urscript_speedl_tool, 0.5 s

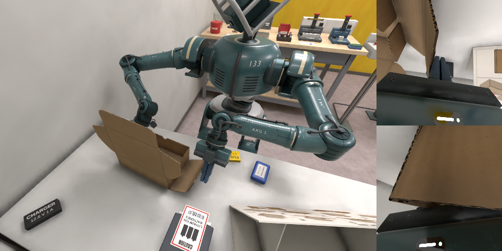R -260 596 514, -47 79 -40, 84 26 -47, 26. L 57 541 342, -24 86 -44, 88 0 -48, 2. Base. Camera 628, 0 66 75, 100 0 0

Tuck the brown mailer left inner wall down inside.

speedl(in_tool([0.000, 0.000, 0.000, 0.00, 0.00, 0.00]), a=5) # right
rq_move(203) # right
speedl(in_tool([-0.033, -0.139, -0.063, 0.00, 0.00, 0.00]), a=5) # left
rq_move(161) # left
set_base([0.000, 0.000, 0.000])
